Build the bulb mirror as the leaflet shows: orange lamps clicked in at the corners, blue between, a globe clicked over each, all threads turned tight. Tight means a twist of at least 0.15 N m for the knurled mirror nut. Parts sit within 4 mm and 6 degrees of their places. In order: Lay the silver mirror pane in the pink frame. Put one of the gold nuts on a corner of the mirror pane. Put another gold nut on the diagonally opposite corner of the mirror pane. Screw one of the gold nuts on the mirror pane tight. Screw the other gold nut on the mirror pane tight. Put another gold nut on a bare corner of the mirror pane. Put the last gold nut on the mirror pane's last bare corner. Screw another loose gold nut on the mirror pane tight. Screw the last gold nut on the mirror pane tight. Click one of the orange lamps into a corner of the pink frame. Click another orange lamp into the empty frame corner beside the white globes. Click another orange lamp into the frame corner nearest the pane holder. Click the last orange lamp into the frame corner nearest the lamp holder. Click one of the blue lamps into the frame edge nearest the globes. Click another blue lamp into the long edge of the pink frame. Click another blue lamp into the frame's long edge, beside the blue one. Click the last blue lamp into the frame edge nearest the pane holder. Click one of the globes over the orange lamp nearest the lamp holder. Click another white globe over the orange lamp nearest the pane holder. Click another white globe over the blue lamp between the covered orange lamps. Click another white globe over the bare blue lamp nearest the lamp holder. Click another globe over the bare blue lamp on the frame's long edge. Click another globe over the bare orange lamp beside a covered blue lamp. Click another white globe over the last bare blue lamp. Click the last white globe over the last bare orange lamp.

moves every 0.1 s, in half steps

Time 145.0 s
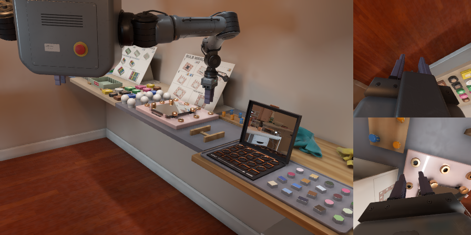C520 R549620640500600500457500410034e554520573 L353608652500600500517500599038e304506607

R591520492500464500500e504518493
R586522493501464498500e502522497
R567528493501470498500e499524502
R546528497501478498500e500520507
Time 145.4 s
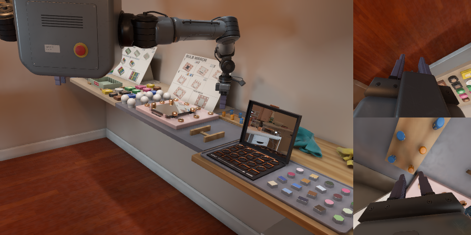C520 R569626637500600500484500401034e554525572 L353608651500600500517500599038e304506607

R522518499
R504506500500496500500
hold
hold
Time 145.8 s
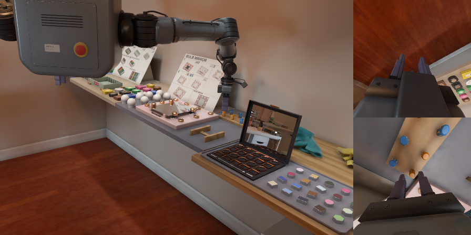C520 R571628637500600500487500401034e554526573 L353608652500600500517500599038e304506607

R500520500
R500540500
R498540499
R497530501
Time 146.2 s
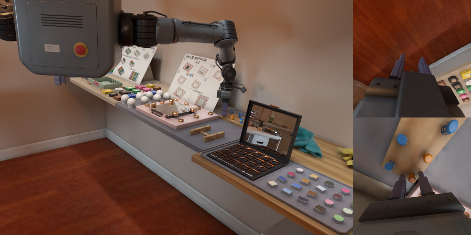C520 R570635637500600500487500401034e553529575 L353608652500600500517500599038e304506607

R499516502
R500504500
hold
R501500498501500498466
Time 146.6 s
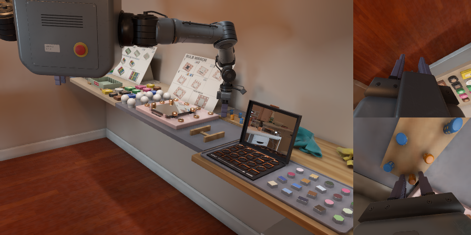C520 R570637637500600500487500401034e552530576 L353608652500600500517500599038e304506607

R500500500
hold
hold
hold
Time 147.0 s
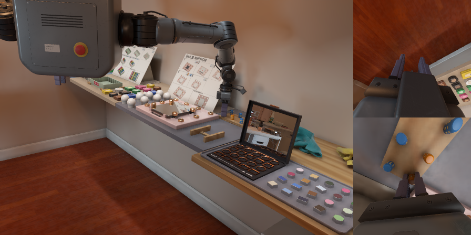C520 R570637637500600500487500401017e553530575 L353608652500600500517500599038e304506607

hold
R500496500
R500476500
R496452500
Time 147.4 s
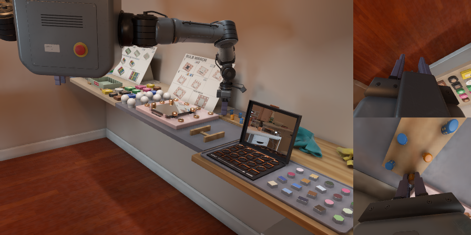C520 R570633638501600501487501401017e553529574 L353608652500600500517500599038e304506607

R474440505
R445444509
R419466515
R405488515
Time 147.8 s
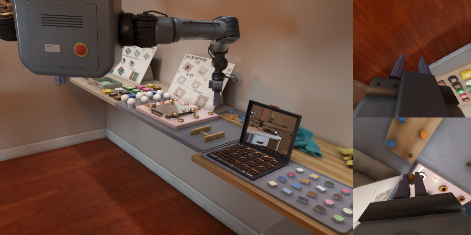C520 R557623640501600501487501401017e554525572 L353608652500600500517500599038e304506607

R399498517e486492524
R399500517499500502500e484492530
R398498518e482494534
R399500517
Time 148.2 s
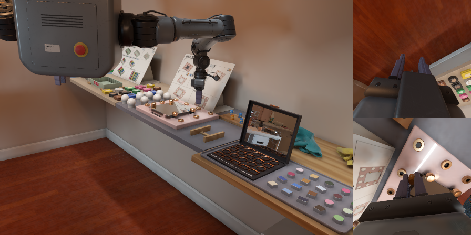C520 R534623644500600500487500401017e551523578 L353608652500600500517500599038e304506607

R398500518
R398498518
R397498516
R399498517
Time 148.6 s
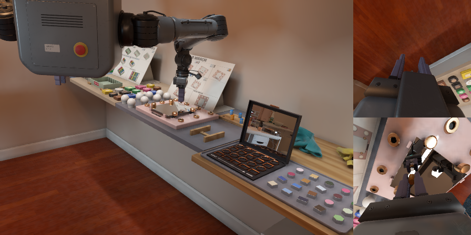C520 R511622648500600500487500401017e545524588 L353608652500600500517500599038e304506607

R399500517e456500550
R399498517e450494552
R398498518
R399500517
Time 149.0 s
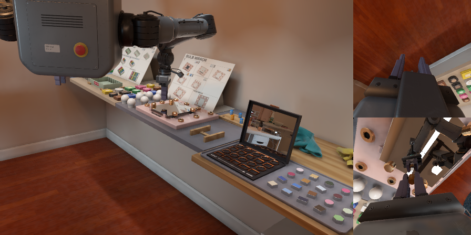C520 R488622652500600500487500401017e533524600 L353608652500600500517500599038e304506607

R399500517
R405504515
R427514512
R453520509
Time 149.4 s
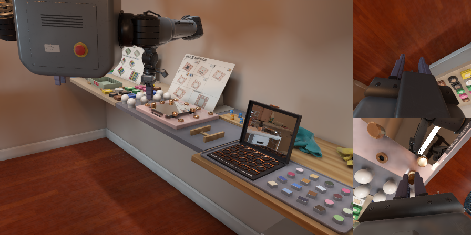C520 R470624655500600500487500401017e520526609 L353608652500600500517500599038e304506607

R477514503
hold
hold
hold
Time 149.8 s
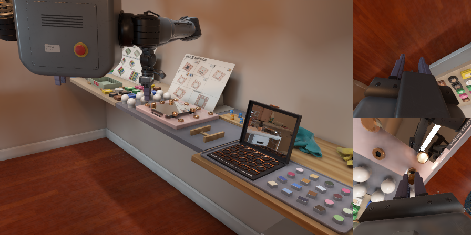C520 R468625656500600500487500401017e518528611 L353608652500600500517500599038e304506607

R500512500e496500502
R500526500e492506505
R500528500
R500524500
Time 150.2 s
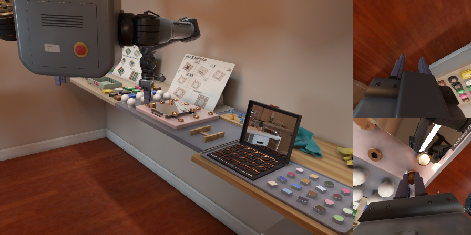C520 R468630656500600500487500401017e517529611 L353608652500600500517500599038e304506607

R500524500
R500522500
R502524501
R502522501
R502510501
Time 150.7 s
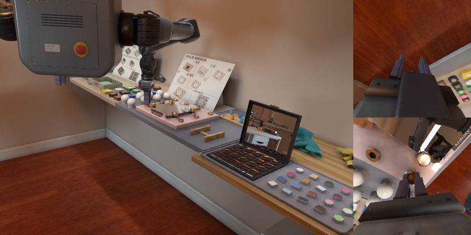C520 R468631656500600499487499401017e516530611 L353608652500600500517500599038e304506607

R502498501
R502494501
hold
hold
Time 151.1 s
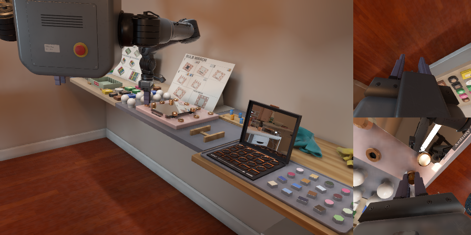C520 R468631656500600500487500401017e517530611 L353608652500600500517500599038e304506607

hold
R502494501500500500513
hold
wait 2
R500498500
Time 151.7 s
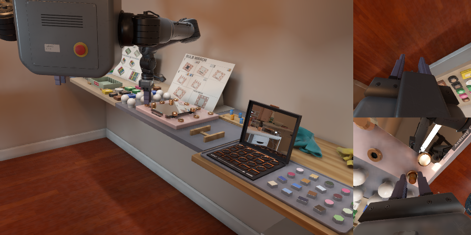C520 R468630656500600500487500401030e517530611 L353608652500600500517500599038e304506607

hold
R500498500500500500504
R505478499
R514460497
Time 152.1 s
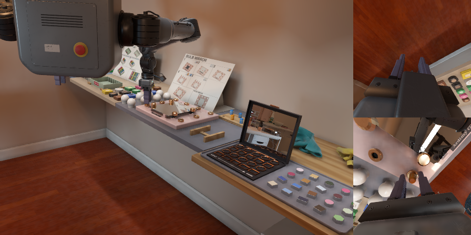C520 R468628656500600500487500401034e518529611 L353608652500600500517500599038e304506607

R543460491
R572472480
R590488474e564486455
R595500473e565490450
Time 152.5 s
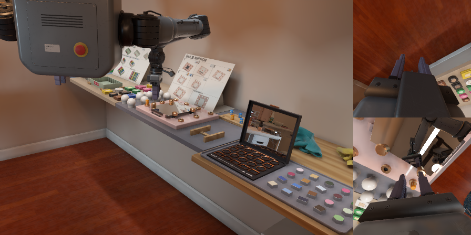C520 R482622652500600500487500401034e529524603 L353608652500600500517500599038e304506607

R596502476e559494449
R596502476
R596502476
R597504474
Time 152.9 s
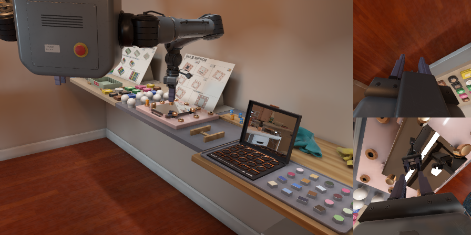C520 R504622646500600500487500401034e542524591 L353608652500600500517500599038e304506607

R597504474
R596502476
R596502476e534494448
R597502474
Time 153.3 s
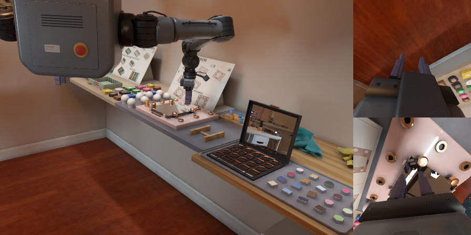C520 R526623640500600500487500401034e551524578 L353608652500600500517500599038e304506607

R597502474
R597504474
R596504476
R596502476
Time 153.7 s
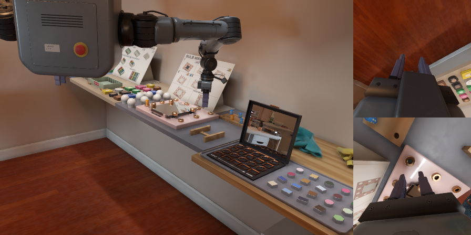C520 R547623634500600500487500401034e556525568 L353608652500600500517500599038e304506607

R596502476
R596502476
R596506476
R592510476
